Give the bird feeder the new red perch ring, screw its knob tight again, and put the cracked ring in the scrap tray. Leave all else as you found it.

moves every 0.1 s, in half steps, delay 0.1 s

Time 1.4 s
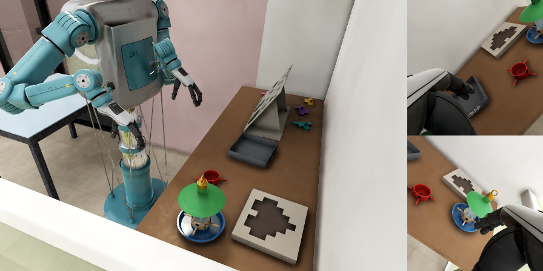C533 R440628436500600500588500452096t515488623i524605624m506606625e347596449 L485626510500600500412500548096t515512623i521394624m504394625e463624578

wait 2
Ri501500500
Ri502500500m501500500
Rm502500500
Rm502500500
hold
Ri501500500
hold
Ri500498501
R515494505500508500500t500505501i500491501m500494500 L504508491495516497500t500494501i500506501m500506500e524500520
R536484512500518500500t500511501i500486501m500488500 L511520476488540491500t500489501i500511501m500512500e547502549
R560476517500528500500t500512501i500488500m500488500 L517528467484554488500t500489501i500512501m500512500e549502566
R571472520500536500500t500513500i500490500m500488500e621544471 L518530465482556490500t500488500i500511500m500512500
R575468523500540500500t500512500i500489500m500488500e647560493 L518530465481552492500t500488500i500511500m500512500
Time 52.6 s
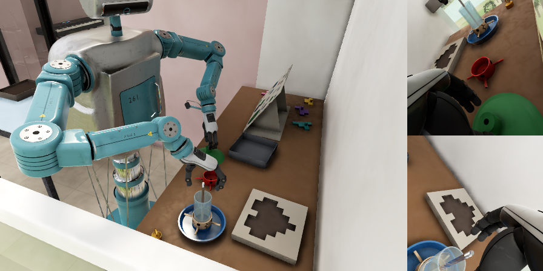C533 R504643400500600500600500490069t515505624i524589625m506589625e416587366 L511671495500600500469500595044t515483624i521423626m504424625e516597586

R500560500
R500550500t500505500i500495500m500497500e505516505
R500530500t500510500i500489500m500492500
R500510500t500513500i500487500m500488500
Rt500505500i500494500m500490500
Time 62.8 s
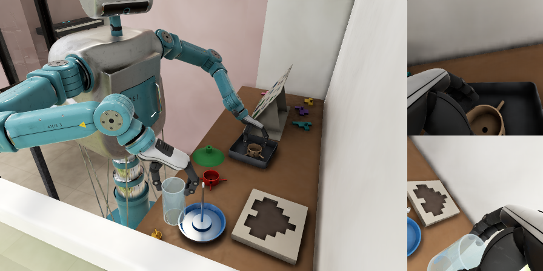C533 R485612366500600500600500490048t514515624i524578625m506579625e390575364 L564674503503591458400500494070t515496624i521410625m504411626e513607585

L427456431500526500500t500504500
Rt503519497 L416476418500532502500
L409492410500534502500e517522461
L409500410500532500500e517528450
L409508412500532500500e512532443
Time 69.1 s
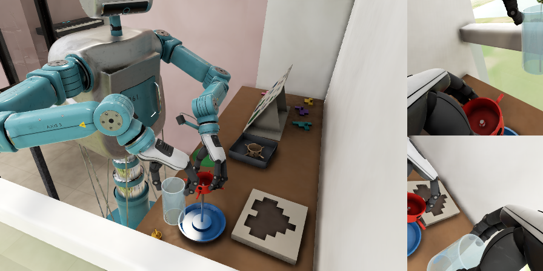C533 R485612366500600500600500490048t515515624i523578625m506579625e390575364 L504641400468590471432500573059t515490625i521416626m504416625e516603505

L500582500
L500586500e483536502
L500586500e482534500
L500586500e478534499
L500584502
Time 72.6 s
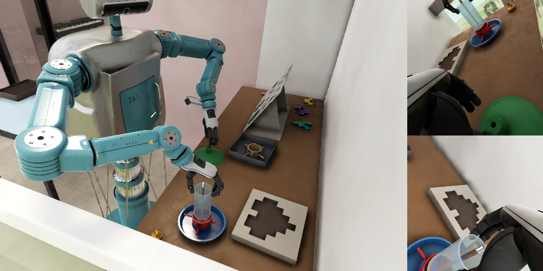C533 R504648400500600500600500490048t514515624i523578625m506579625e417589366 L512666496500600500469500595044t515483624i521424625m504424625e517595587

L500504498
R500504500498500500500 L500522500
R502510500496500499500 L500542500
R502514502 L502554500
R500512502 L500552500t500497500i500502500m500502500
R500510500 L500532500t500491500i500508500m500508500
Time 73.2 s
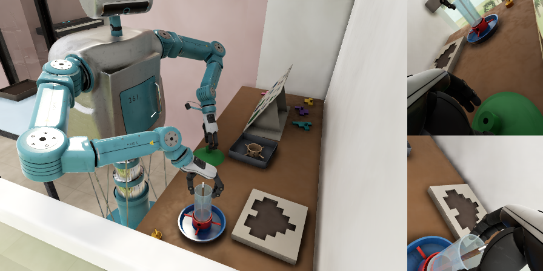C533 R504651400500600499600500490048t515515624i523578625m506579625e417590367 L512674495500600500469500595044t515482624i521424625m504424625e516600585

R500508500 Lt500488500i500512500m500511500
Lt500489500i500512500m500511500
R500502500 L500500500t500498499i500501500m499500500
Lt501493497i500504498m500500499
Lt502486496i499508497m500501499
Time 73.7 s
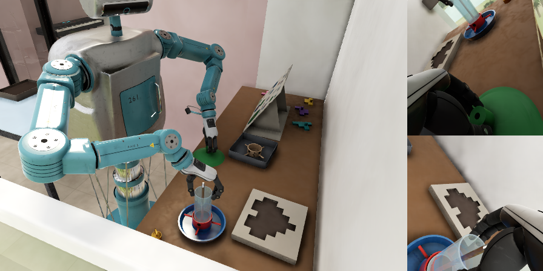C533 R504652400500600499600499490048t515515624i523578625m506579625e417591367 L512677495500600500469500595025t515473624i521433626m504434625e516600585

Lt502484496i499511497m500504499
Lt502485496i499512497m500504499
Lt501485496i499513497m500504499
R500508500
R498518500 L500496500t502484495
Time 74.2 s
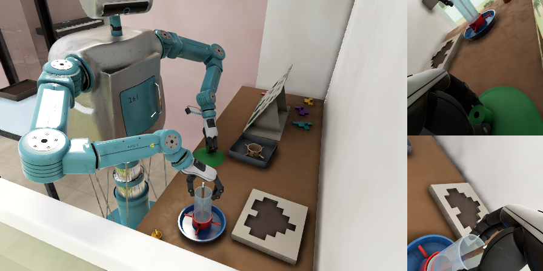C533 R504652400500600499600499490048t515515624i523578625m506579625e417591367 L512677495500600500469500595021t515470624i521433625m504435624e516600585

R498522500 L498474498
R500520500t502514498i499492499m500494499 L498450489
R500514500t501505500i500497500m500498500 L498432461e526476475
Rt500499500i500501500m500501500 L495426429
R500502498i500501500m500501500 L494424407
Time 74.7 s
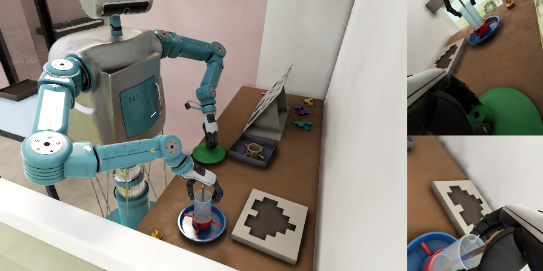C533 R504657401500600499600499490049t515514624i524578625m506579626e417593367 L511668492500600500468500595021t515470624i521433626m504436624e518597583

R500494498t500499500i500502500m500502500e502490498 L491424400
R500468500t500498500i500502500m500502500e501478496 L492424398
R500434500t500495500i500506500m500506500e495466493 L492424398
R498398498t500492500i500509500m500508500e494452490 L491424400
R496382491500502500500t500504500i500496500m500496500 L491424400
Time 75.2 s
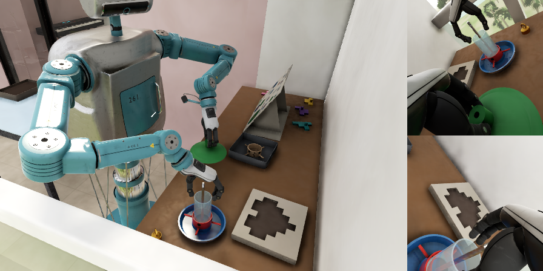C533 R504650400501600499600499490057t515510624i524582625m506583626e417589366 L510648466500600500469500595021t515470624i521433626m504436624e529594557

R478420450500512500500t500506500i500495500m500495500 L493424400
R457476415502522500500t500505500 L494424398e498454395
R432536428502528502500t500505500i500495500m500495500 L490428395e491452400
R415576467502530502500 L491430394t501485496i500514496m501504499
R413598493500528500500t500504500 L491446392
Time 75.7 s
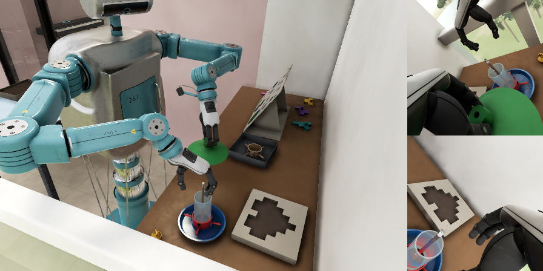C533 R493639387500600499597500474049t515514624i524578625m506579626e401584363 L507627436500600501469499595021t515470624i521433626m504436624e529581524

R418604500500528500500t500504500i500498500m500497499 L492466386
R420606501500528500500t500501500i500499500m501499500 L489496381
R422604501500526500500i500501500 L491518383
R434586502500522500500i500501500 L494530407e449510425
R450564503502516500500 L497526432
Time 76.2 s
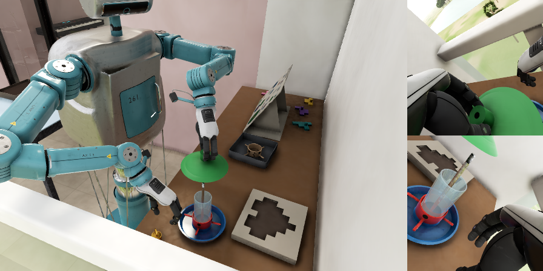C533 R472666387500600500587500451044t515517625i524576625m507576626e389593365 L504623407499600501469499595021t514471624i521434625m505436625e516580498

R475534501 L500516463
R492512500 L501508488
hold
hold
R500500500500502500500 Lt503484495i499512496m500504498
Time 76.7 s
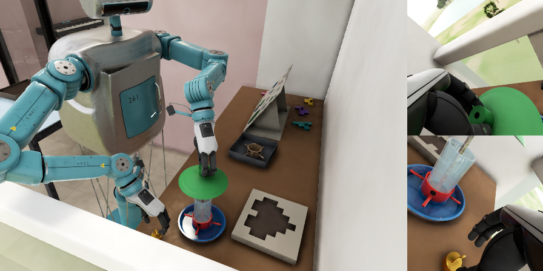C533 R467672387500600500585500447044t515517625i524576625m507576626e388594366 L504626400500600500469500595021t514471624i521434625m505436625e513581494

hold
R500508500 L502504502498500500500
R502524500e513504499 L501510504496500501500
R502536500 L499512504
R503540497 L500512500
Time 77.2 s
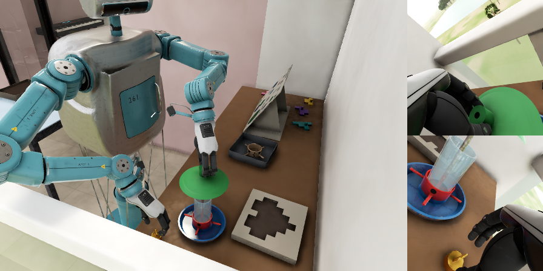C533 R467675387500600501584500446044t515517625i524576625m507576626e389595366 L504627400500600499469501595020t515471624i521434625m504436624e514582495

R500542498 L500510500
R500540498 L500510500
R500530500t500506500i500494500m500494500 L500508500
R500516500500498500500t500512500i500489500m500488500 L500508500
Rt500512500i500488500m500488500 L500506500
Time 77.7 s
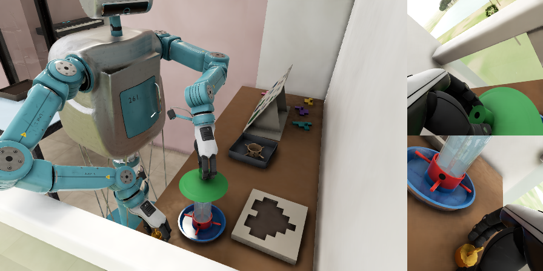C533 R467685387500600500584500446037t515520625i524573625m507573626e392600367 L504630400499600498469501595020t515471624i521434625m504436624e514584496

Rt500502499i500498499m499498499
R500498498500502500500t500506498i499499499m499498498
Rt501514496i499496498m499494497 L500500500
R500500500t501511497m500495498
Ri500494499m500493498
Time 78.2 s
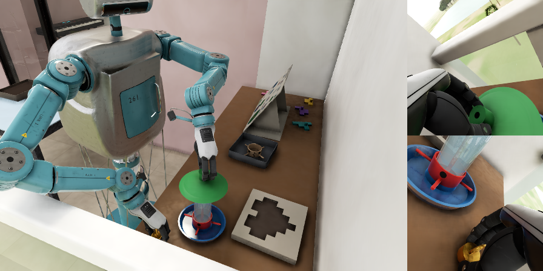C533 R468685386500600500584500446024t515528624i523567625m506567625e392600367 L504631400499600498469501595020t515471624i521434625m504436624e514584496

hold
L500512500
Rt500510498m500494498 L500532500
R500484500 L500548500
R500460500 L500552500
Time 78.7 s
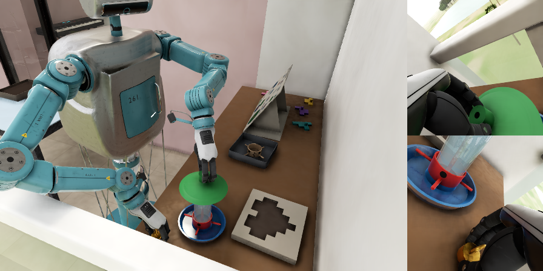C533 R467685387500600500584500446024t515527624i524566625m506566625e392599367 L504635400499600498469501595020t515471624i521434625m504436624e514587496

R500438500498480500500 L500546500
R500428500500442502500t500512497 L500536500
R500428500500420502500t501515496i499494498m500493497 L500526500t501490498i500508498m500502499
R502438500500424500500t501516495i499493498m500492497 Lt500498500i500501500m500501500
R502448500502434498500e478458499 L500504500t500501500i500499500m500499500
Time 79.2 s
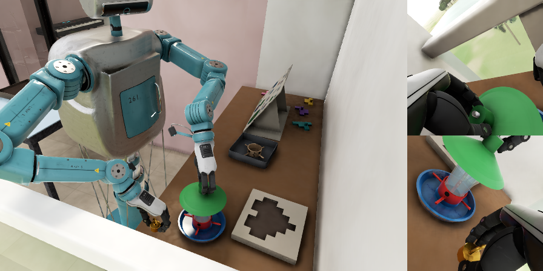C533 R467669387499600499599501484023t515527624i524565625m506566625e382587366 L504645400499600498469501595021t515471624i522434625m504436624e513592496

R502452498502440498500 Lt500501500i500498500m500498500
R502452498500442500500 Lt500502500i500498500m500498500
R500454498500440500500 Lt500502500i500498500m500497500
R502454500502438500500 Lt500508500i500493500m500492501
R502450500502434500500 L500498500t500509500m500491501
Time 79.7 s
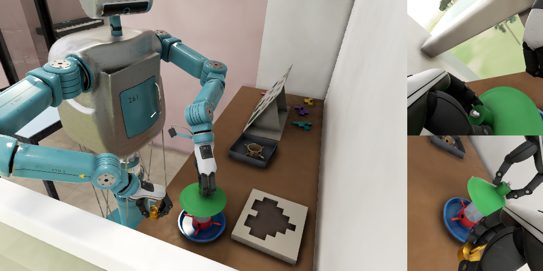C533 R468657386500600499594501533023t515528624i524565625m507566625e380582366 L504645400499600498469501595027t515474624i522431626m504433624e513592496

R503440503500420500500 L500486500e504486501
R503430503500404500500 L500472500e504480499
R505430503500396500500 L500454498m500498500e504472499
R507438504502396502500 L500440502498502500500t500496500i500503500m500502500e509468504
R525454509500412502500 L496436538492506498500t500494500i500506500m500505500e538474543
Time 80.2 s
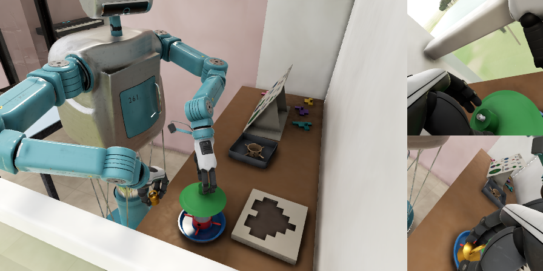C533 R469640387501600500537500593023t515528624i524565625m507566625e396578363 L504638400499600498469502595043t515482624i522425626m504424625e514587496

R543468518500430502500 L492446584486510497500e563484586
R555482522500426502500 L492476613482512496500t500495500i500505500m500505500
R558494523498412502500e635494530 L490512621480512496500t500499500i499502500m500501500
R565502522498398502500e649494549 L488560600480514496500t501493499i499505499m500502500
R572502526498392502500e651498568 L490596576482514496500t500500499i500501500m500501500
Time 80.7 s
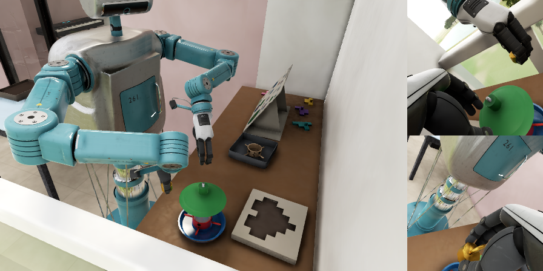C533 R481634391501600500462500593023t515528624i524565625m507566625e428577369 L502632423503599483478517596029t515475624i521432626m504430625e528591523

R578502529498390502500e645500585 L494618556482514498500t500494499i500505499m500503499
R579502530498390500500e630482600 L496620546482514498500t500501500i500499500m500501500
R574500528498398500500e607480601 L494604538484512497500t500497500i500502500m500501500
R564498524496410499500e580486591 L494580527489508495500t500502501i500497501
R540500513496442499500e545494557 L497548516494504499500
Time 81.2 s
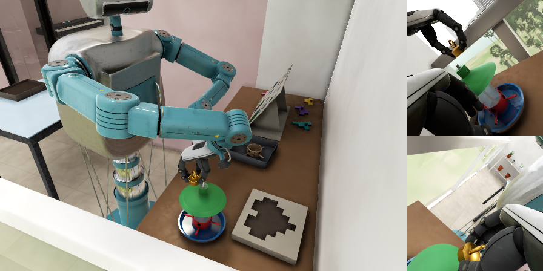C533 R499634398500600502405500530023t515528624i524565625m507566625e455575388 L501657434503595469489531594023t515472624i521434625m504432625e525609539

R518500502498476500500 L501518504i500498500
L500504500t500501500
hold
L500500498
R500506500498500500500 L502516482492500498500
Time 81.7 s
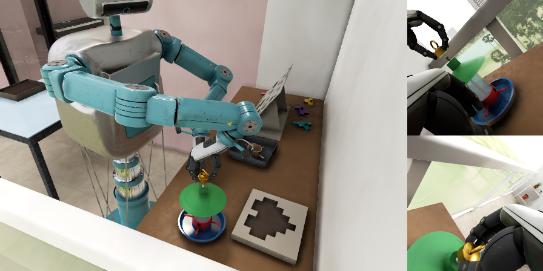C533 R504634400500600501400500504023t515528624i524565625m507566625e461574396 L500664436503594466491534594026t515473624i521433625m504433625e523613543

R500514500 L504536462484500499500
R500516500 L505554450478500497500
R500512500 L504562444476500497500
R500510500 L502560453482500498500
R500510500 L501548467
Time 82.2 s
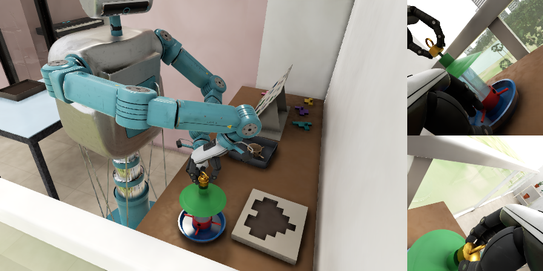C533 R504637400500600500400500504023t515528624i524565625m507566625e462576396 L501675425504588452492548587026t515474624i521433625m504433625e511629537

R500506500 L503538476
Rt502515496i498492498 L503534478
L501522486
hold
hold
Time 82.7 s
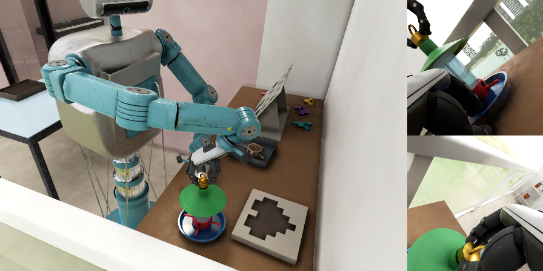C533 R504638400500600500400500504023t515528624i524565625m507566625e462577396 L502683419504587450492550586025t515473624i521433625m504433625e506633533

R500504500 L500504500t500499500i500502500m500501500
R500506500t501519495i499490497m499491497 L500504500500498500500t500496500i500505500m500505500
R500506500t502520494m499490497 Li500505500
Rt502521494i498489497m500489497 Lt500497500i500505500m500505500
Lt500497500i500505500m500505500
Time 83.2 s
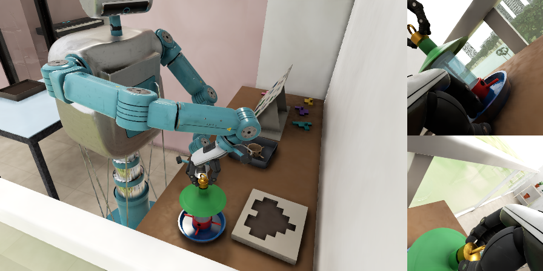C533 R504639400500600500400500505022t515528624i524565625m506566625e462577396 L502684419505587451491550586017t516469624i521437625m504437625e506633533

R500504498500504500500 Li500505500m500505500
R500504498500524500500 Lt500497500i500505500m500505500
R500504498500548498500 Lt500497500i500506500m500505500
R498504498500580498500e483510476 Lt499497501i500501500m500499500
R498504498500608500500 Lt499497500m500499499
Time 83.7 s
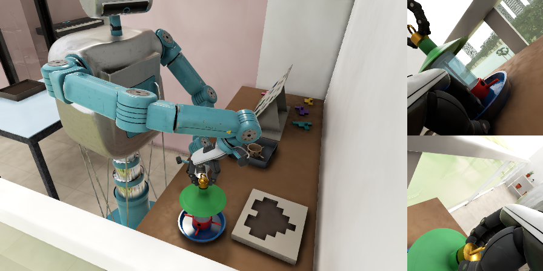C533 R504639400500600500402500521022t515528624i523565625m507566626e461578395 L502684419505587450491550586007t516465624i521443626m504443626e506633533

R498504498500622500500e446506437 Lt500496500
R498504498500624500500 Lt500495500
R498504498502624498500e406496416 Lt500495500
R498504498502624498500 Lt500498500i500503499
R498504498502622500500 Lt501492497i500509497m500503499
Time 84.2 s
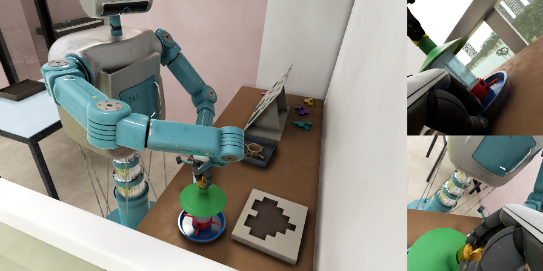C533 R504639400500600499469501595022t514528624i523565625m507566626e446579380 L502684419505587450491550586004t515460625i521442626m504441625e505633533

R498504498502616500500e399486445 Lt502484493i499514495m500506498
R498504498500606498500 Lt503479490i499517493m500508497
R496504499500594498500 Lt502479490
R496504499502582498500e448468485 Li498517493m500508497
R498504500502572500500
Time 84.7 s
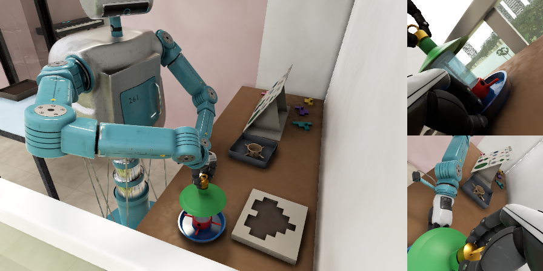C533 R503639400500600499568501574022t515528624i523565625m507566626e421572366 L502684419505587450491550586000t516458624i523444626m504443625e506634533

R498504500502566500500 Lt502479491
R498504500500564500500
R496504501500564502500e492488500 Le500500500
R498504502500566502500
R498506500500574500500
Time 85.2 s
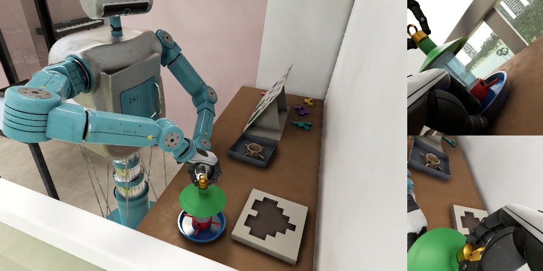C533 R503639400499600499597501523022t515528624i523565625m507566626e418566366 L502684419505587450491550586000t515459624i520444625m504443625e506634533

R498504502500582500500
R500504502500594500500
R500504500500608500500
R502504500500618500500e588506536
R502504500500622500500
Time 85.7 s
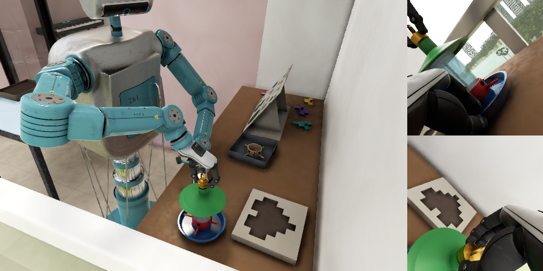C533 R504639400500600500582500443022t515528624i523565625m507566626e431569371 L502684419505587450491550586000t515459624i520444625m504443625e506634533

R502504500500622500500e600512559
R500504500500624502500
R500504500500624502500e585504568
R500504500500624502500e576478572
R500504500498622502500e564470571
